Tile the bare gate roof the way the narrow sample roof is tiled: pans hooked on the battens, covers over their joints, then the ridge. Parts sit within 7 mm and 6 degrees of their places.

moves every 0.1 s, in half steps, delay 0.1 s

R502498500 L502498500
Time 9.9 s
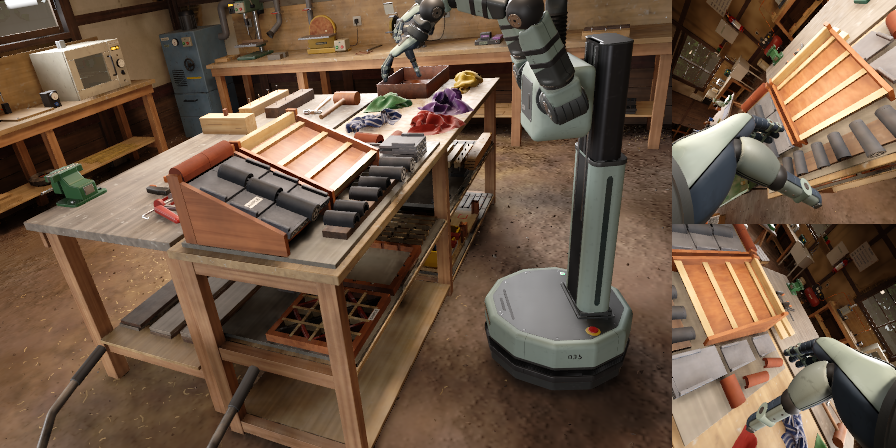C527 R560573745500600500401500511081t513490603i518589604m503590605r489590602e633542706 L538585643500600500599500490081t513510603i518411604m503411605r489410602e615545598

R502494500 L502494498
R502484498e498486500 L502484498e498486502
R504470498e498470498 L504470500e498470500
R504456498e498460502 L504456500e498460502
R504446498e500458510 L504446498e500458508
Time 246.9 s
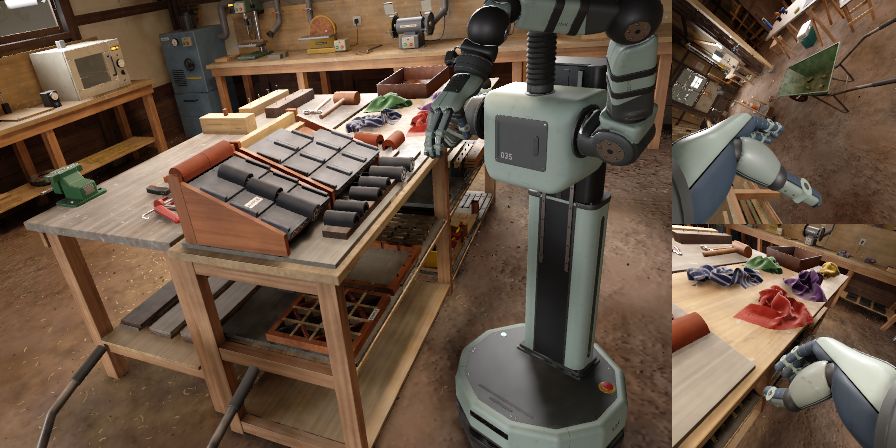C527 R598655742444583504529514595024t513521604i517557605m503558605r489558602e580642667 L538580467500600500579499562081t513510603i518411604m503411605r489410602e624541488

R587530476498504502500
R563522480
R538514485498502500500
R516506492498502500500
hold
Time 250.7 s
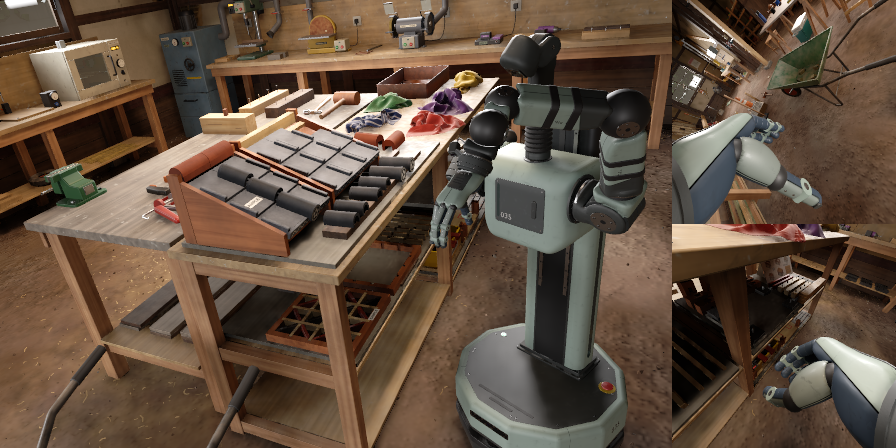C527 R618708737444582504532517593024t513521604i517557605m503558605r489558602e593687664 L538626467500600500579500562081t513510603i518411604m503411605r489410602e624585487

R500540498e500542500 L502540498e500542500
R500542498e500542500 L500542498e500542500
R500538500e500540500 L500540498e500542502
R502540500e500542500 L500540498e500542500
R502540500e500542500 L502542498e500542500
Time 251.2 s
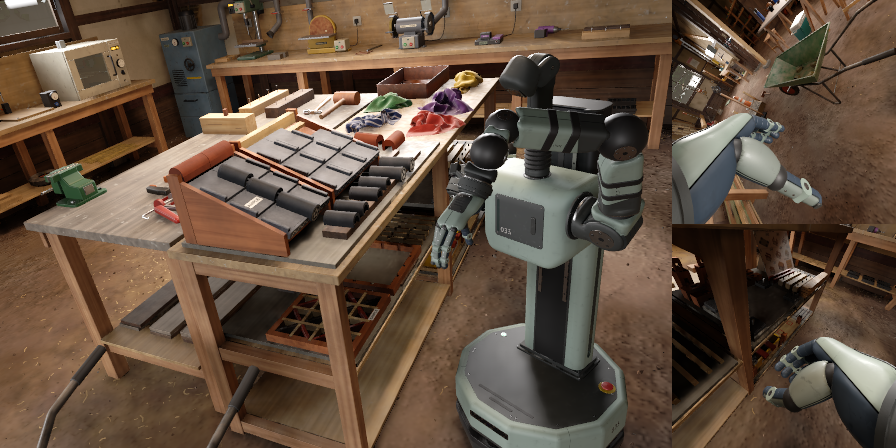C527 R618719737444582504532517593024t513521604i517557605m503558605r489558602e593699664 L538637467500600500579500562081t513510603i518411604m503411605r489410602e624597487

R500540498e500542500 L502542498e500542500
R500540498e500542500 L502542498e500542500
R500542498e500542500 L500542498e500542500
R502540498e500542500 L500542498e500542500
R502540500e500542500 L502542498e500542500
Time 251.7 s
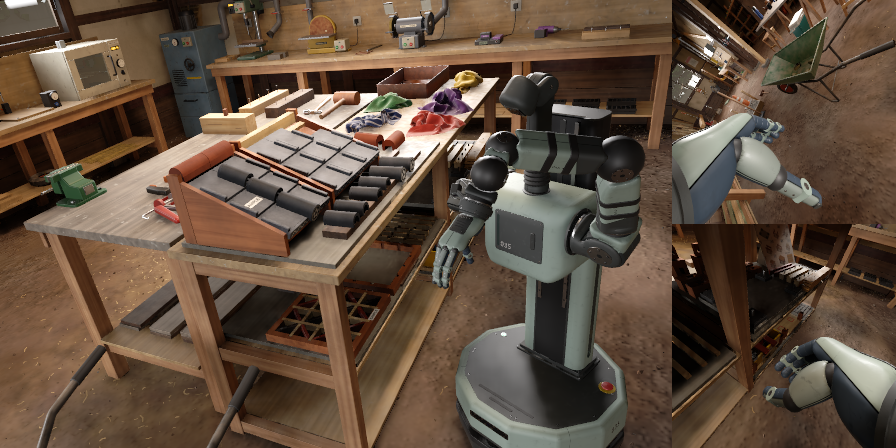C527 R618731737444582504532517593024t513521604i517557605m503558605r489558602e593710664 L538648467500600500579500562081t513510603i518411604m503411605r489410602e624608487

R500540500e500542500 L502542498e500542500
R500540498e500542500 L500542498e500542500
R500536498e500540502 L500538498e500540502
R500530500e498536504 L500530500e498540506
R500522500e498530504 L502522500e498532506
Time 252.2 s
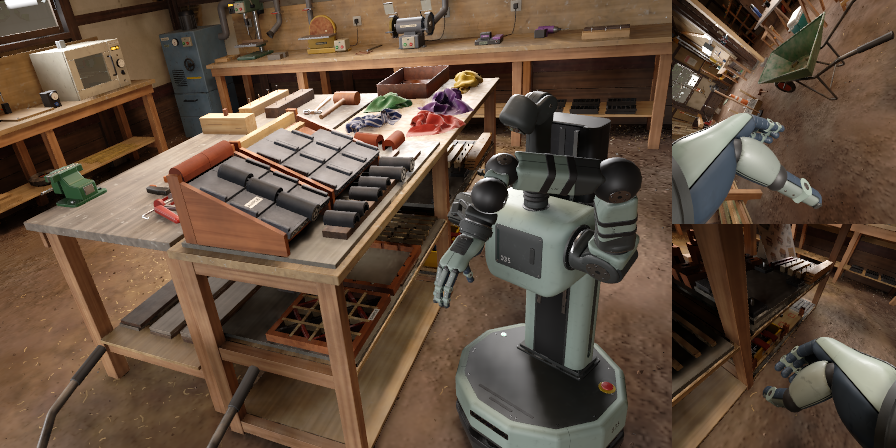C527 R618742737444582504532517593024t513521604i517557605m503558605r489558602e593721664 L538660467500600500579500562081t513510603i518411604m503411605r489410602e624619487

R500514500e498518502 L502516500e500520504
hold
hold
L500502498
R502504498 L500504498
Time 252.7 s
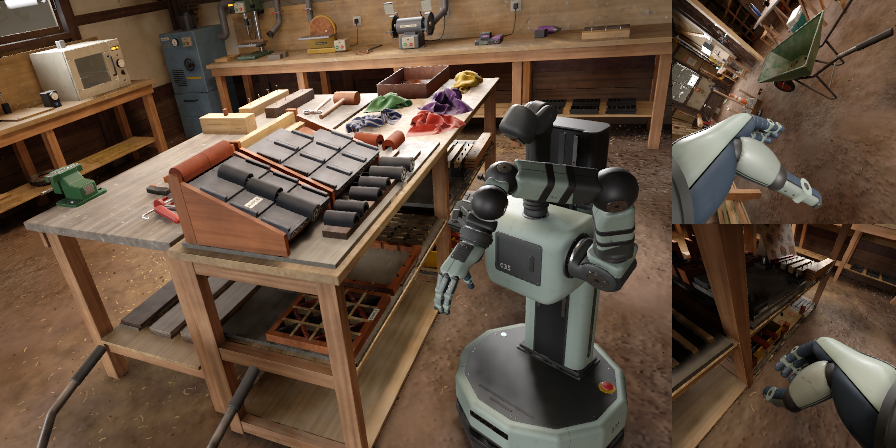C527 R618745737444582504532517593024t513521604i517557605m503558605r489558602e592725665 L538663467500600500579500562081t513510603i518411604m503411605r489410602e624624488

R502510498e500510500 L500510498e500510500
R500516498e500518500 L502518498e500518500
R500524500e500526500 L502526498e500526500
R500530500e500532500 L502530498e500532500
R500538498e500540500 L500538500e500540500
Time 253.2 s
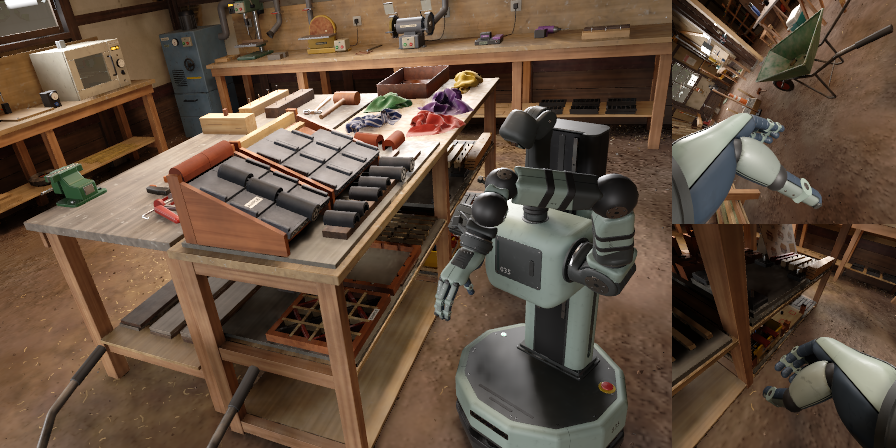C527 R618750737444582504532517593024t513521604i517557605m503558605r489558602e593729664 L538667467500600500579500562081t513510603i518411604m503411605r489410602e624627488

R500544498e500544500 L500546500e500544498
R500550500e502548498 L500552498e502544496
R502550500e502548496 L502552498e502544496
R502546500e500546498 L502548498e502544496
R500542498e500542500 L500544498e500542498
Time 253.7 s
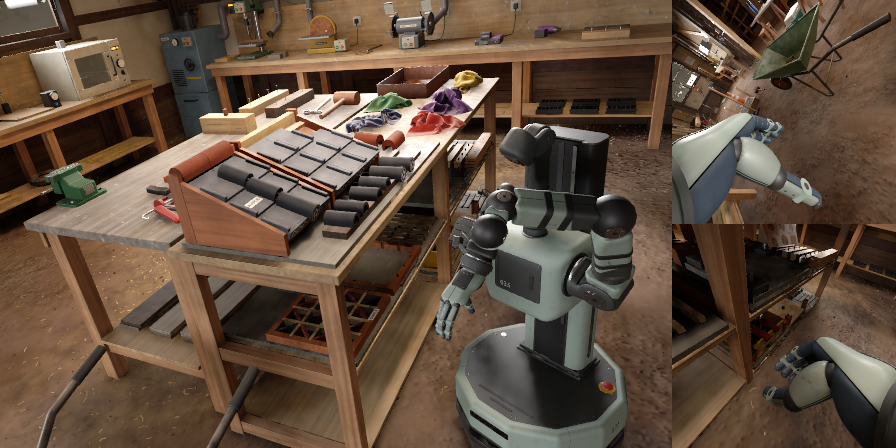C527 R618762737443582504532517593024t513521604i517557605m503558605r489558602e593741664 L538680467500600500579499562081t513510603i518411604m503411605r489410602e624639487

R500540498e500542500 L500542498e500542500
R502540500e500542500 L500542498e500542500
R502542500e500542500 L502542498e500542500
R500540498e500542500 L502540498e500542500
R500540498e500542500 L500542498e500542500
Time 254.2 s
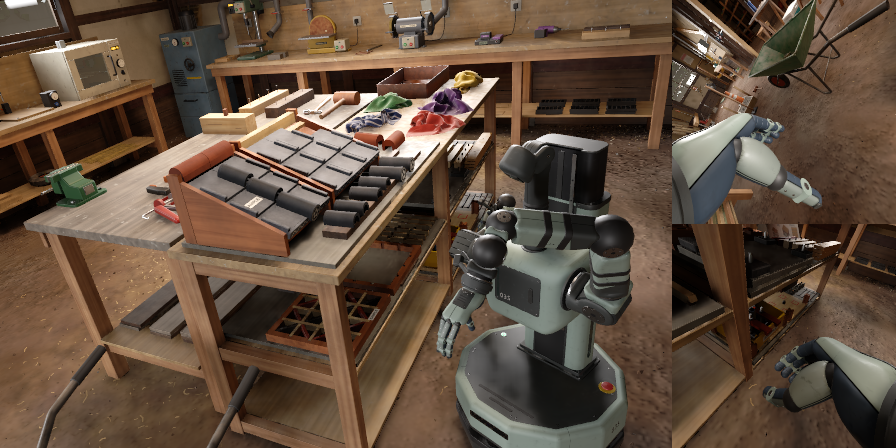C527 R618774737444582504532517593024t513521604i517557605m503558605r489558602e593752664 L538692467500600500579499562081t513510603i518411604m503411605r489410602e624650487

R500540500e500542500 L500542500e500542500
R500538500e500540500 L500540500e500540502
R500540500e500542500 L502542500e500540500
R500540500e500542500 L502542498e500542500
R500544498e502544500 L500544498e500544498
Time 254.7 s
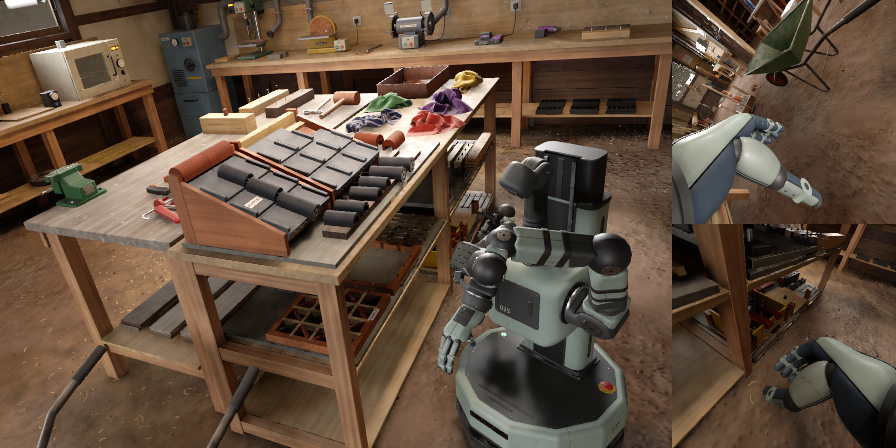C527 R618785737444582504532517593024t513521604i517557605m503558605r489558602e593763664 L538703467500600500579500562081t513510603i518411604m503411605r489410602e624661487

R502542498e500542500 L500542498e500542500
R502538500e500540500 L500540498e500540500
R500536500e500538500 L502538498e500540500
R500536500e500540500 L500540500e500540502
R500540500e500542500 L500542500e500542500
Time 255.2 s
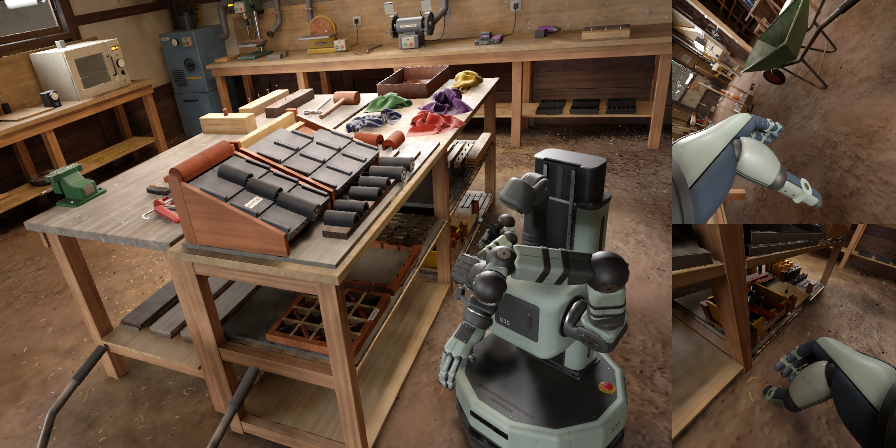C527 R618796737444582504532517593024t513521604i517557605m503558605r489558602e593774664 L538714467500600500579500562081t513510603i518411604m503411605r489410602e624672487

R500542500e500542500 L500542500e500542500
R500540498e500542500 L502540498e500542500
R500542498e500542500 L502542498e500542500
R500542500e500542500 L500544498e500542500
R500540500e500542500 L500542498e500542500
